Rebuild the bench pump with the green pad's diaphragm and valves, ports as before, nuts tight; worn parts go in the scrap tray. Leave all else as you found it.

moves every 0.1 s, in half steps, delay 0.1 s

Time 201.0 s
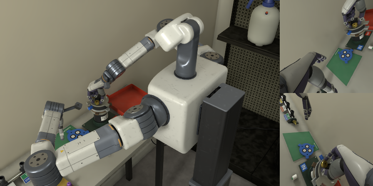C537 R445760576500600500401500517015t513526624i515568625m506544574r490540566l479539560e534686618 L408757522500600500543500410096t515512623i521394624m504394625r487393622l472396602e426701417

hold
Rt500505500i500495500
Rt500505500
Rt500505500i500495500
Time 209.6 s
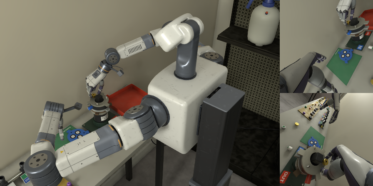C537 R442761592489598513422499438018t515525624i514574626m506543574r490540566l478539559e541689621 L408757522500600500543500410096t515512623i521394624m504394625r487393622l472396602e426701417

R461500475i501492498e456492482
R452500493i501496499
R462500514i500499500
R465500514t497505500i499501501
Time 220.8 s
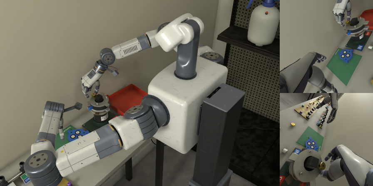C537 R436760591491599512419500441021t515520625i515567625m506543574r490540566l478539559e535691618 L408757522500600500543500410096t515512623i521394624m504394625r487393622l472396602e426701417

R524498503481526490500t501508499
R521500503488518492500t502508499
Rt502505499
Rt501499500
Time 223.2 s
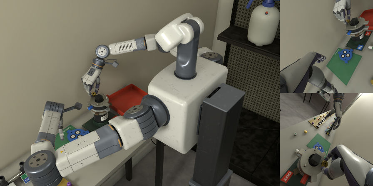C537 R439759591500600500437500423008t515530624i516563625m507543565r490541557l479541552e532698616 L408757522500600500543500410096t515512623i521394624m504394625r487393622l472396602e426701417

R498496501
R498484501
R500466497e500474503
R501456486500504500500
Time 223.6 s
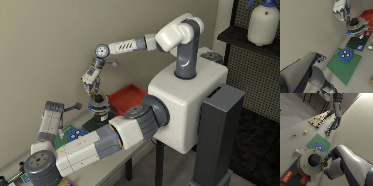C537 R439758591500600500436500423009t515529624i516562625m507544563r490542556l478541551e532697617 L408757522500600500543500410096t515512623i521394624m504394625r487393622l472396602e426701417

R500456466500510500500
R500478435500518500500
R499506409500526500500
R499536403500530500500e482474491 Le498500501
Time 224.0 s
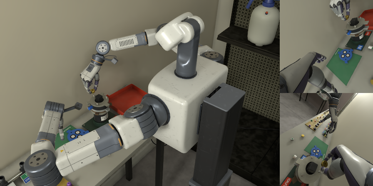C537 R439750584500600500431500428009t515529624i516562625m507544563r490542556l478541551e533690617 L408757522500600500543500410096t515512623i521394624m504394625r487393622l472396602e426701417

R499556406500530500500e469472482
R500568413500530500500
R500572416500530500500
R500576419497532500500e442506460
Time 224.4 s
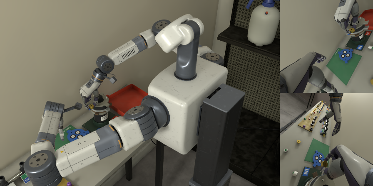C537 R439761564500600501417500445009t515529624i516562625m507544563r490542556l478541551e527685614 L408757522500600500543500410096t515512623i521394624m504394625r487393622l472396602e425701417

R500576419497530500500e455546465 Le501502502
R500576419500530500500
R498578423501530502500
R496572433500528503500
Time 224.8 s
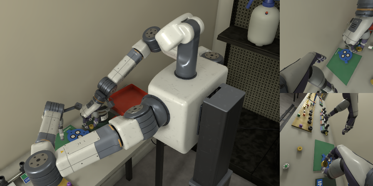C537 R439778546501600500407501464009t515529624i516562625m507544563r490542556l478541551e516693606 L408757522500600500543500410096t515512623i521394624m504394625r487393622l472396602e426702417

R497570444498524501500
R500564463500516500500e489564465
R500556479501510502500e492546472
R499544493
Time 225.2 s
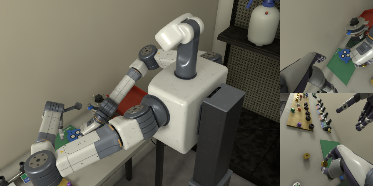C537 R439793534500600500402500480009t515529624i516562625m507544563r490542556l478541551e512712597 L408757522500600500543500410096t515512623i521394624m504394625r487393622l472396602e426701417

R499532498
R500518500
hold
R501500502
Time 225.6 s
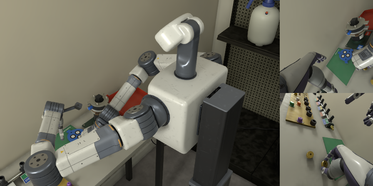C537 R439800532500600500402500482009t515529624i516562625m507544563r490542556l478541551e512717594 L408757522500600500543500410096t515512623i521394624m504394625r487393622l472396602e426702417

hold
hold
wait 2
Li501500500r500508501l500501501
Li502500500m501500500r500538496l502520507
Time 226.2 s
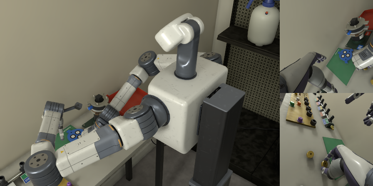C537 R439800533500600500402500482009t515529624i516562625m507544563r490542556l478541551e512717595 L408757522500600500543500410096t515512623i521394624m504394625r487393622l472396602e426702417

Rt503516496m500501499r500501500l500501499 Li502500500m502500500r502563471l505552498
Lr502553450l507562471
Lr502526452l505540452
Lr501504473l502513462
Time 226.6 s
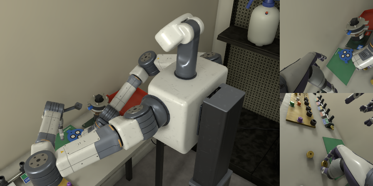C537 R439800533500600500402500482009t516529624i516562625m507545562r490542556l478542551e512717595 L408757522500600500543500410096t515512623i523394624m506394625r489456594l477449599e426702417

Ll500500483
hold
Rt501508498i501492498 Lt500489501i501515501m500512500r500500499l500499498
R500500500t499500500i500499500 Lt500488501
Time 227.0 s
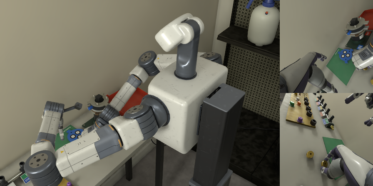C537 R439800533500600500402500482009t516530624i516562625m507545562r490543556l478542551e512717595 L408757522500600500543500410096t515512623i523394624m506394625r490460567l478462561e426702417

R500498500t500498500i500502500 Lt500486501i500512500m500512500
Rt500496500i500504500 Lt500488500i500511500m500512500
R500490500 Lt500488500i500512500m500512500l501500500
R500476500m500500501 Lt500488500i500512500m500512500
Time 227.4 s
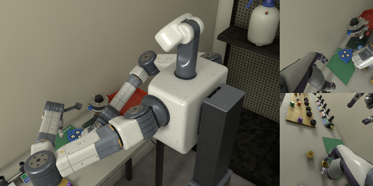C537 R439800533500600500402500482013t516527624i516565625m507545562r490543556l478542551e512717595 L408757522500600500543500410071t515496625i524412625m506409625r490460566l478461560e426702417

R501462502m500499505r500498503l500499501 Lt500489500i500510500m500512500
R504452507t499500500i499501500m500498507r500498506l501498505 Lt500490500i500505500m500505500
R510442518500502500500m500498507r500499504l500498504e508456528 Lt500498500i500504500m500505500
R519436531500506500500m500500506r500500503l501498506e518450537 Lt500498500m500503500
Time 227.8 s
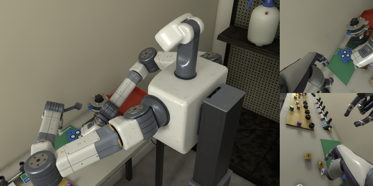C537 R439792533499600500402499482016t516525624i516567625m507544567r490541559l478541552e513713597 L408757522500600500543500410043t515482625i524426626m506424625r490460566l479461560e426702417

R529428546500508500500m500500505r500500502e532446547 L508496512500498500500t500497499i500504499m500503499r500500499l500500499
R536422558499510498500m500500502l501500504 L519494531500494500500t501483496i499509498m500508497r500500497l500500498
R540422566499510498500m499500502r500500502 L534488555500490500500t500495499i500502499m500503499r500500499l500500499
R541422570500510500500r500500502 L548484578500484500500t500503501i500496501m501499501r500500501l500500501
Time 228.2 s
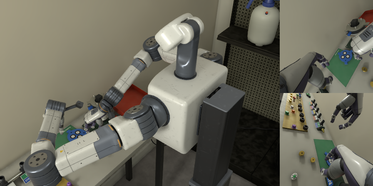C537 R445777542499600500401499488016t515525624i515568625m507543573r490541563l479539558e519701607 L410756524500600500545500411032t515476623i524431625m506428624r490460565l479461559e425702420

R542426572502510499500r500500502e564442548 L556482591498482501500
R544434573500510497500r500500502e567442542 L557482596498482501500e474520614
R548454578499510498500e579456541 L556480594500482500500e482516618
R554478588500510500500e590476539 L558480593500482500500e490510624
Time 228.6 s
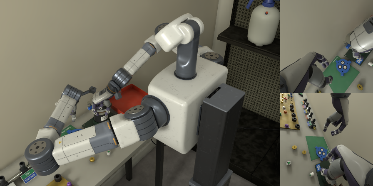C537 R454761558500600500400500495016t515525624i515568625m506543574r490541565l479539559e533689618 L421753543500600500555500417036t515478624i524427625m507428625r490460566l479461560e419708440

R558498593500510500500e598488535 L558482593500482500500
R559500597500512500500e600490528 L557480596500480500500
R559500597500512500500 L558482593500482500500
R559502597500510500500 L558482593500482500500
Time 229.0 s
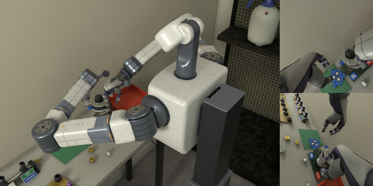C537 R466758577499600500400499504016t515525624i515568625m506543574r490541566l479539559e554685625 L433748563500600500567500426036t515479624i524427626m507427625r490460566l478461560e418710467

R559502594499510498500 L553492584500482500500
R557500596500510497500e593490502 L546506573500486500500
R556500597502510499500e585490496 L531518552500490500500
R557500596500510500500e587492492 L515526527
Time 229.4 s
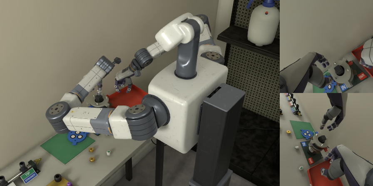C537 R479759598500600500401500511016t515525624i515568625m506543574r490541566l479539559e576684627 L445747581501600500576499434037t515479624i524427626m507427625r490460566l478461560e426711491

R556500594500512500500e579496488 L504524507501498502500
R556500594502512499500
R554500588502510499500
R549498582500508500500 L500500500
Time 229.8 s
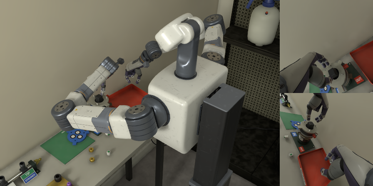C537 R491759619500600500402500520016t515525624i515568625m506543574r490541566l479539559e593684625 L447751585500600500577500437037t515479624i524427626m507427625r490460566l478461560e428713495

R539500564500506500500
R526500543500506500500
R515500524
R506500510
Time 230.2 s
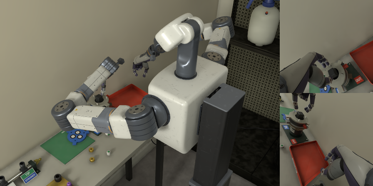C537 R500759633499600500403500525016t515525624i515568625m506543574r490541566l479539559e602685622 L447751585500600500577500436037t515479624i524427626m507427625r490460566l478461560e428713495

hold
hold
hold
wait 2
L500512500
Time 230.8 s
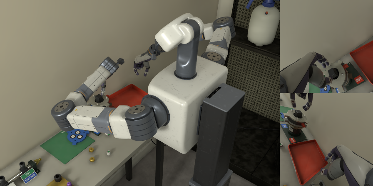C537 R501759634500600500403500525016t515525624i515568625m506543574r490541566l479539559e603685622 L447751585500600500577500436037t515479624i524427626m507427625r490460566l478461560e428713495

L498524501
L500532500
L500532500
L500526500
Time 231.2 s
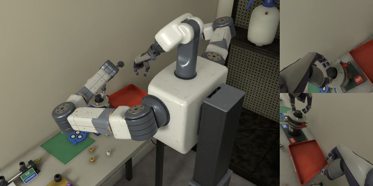C537 R501759634500600500403500525016t515525624i515568625m506543574r490541566l479539559e603685622 L447756585500600500577500436037t515479624i524427626m507427625r490460566l478461560e429715494

L500518500
L500510500
L500504500
hold
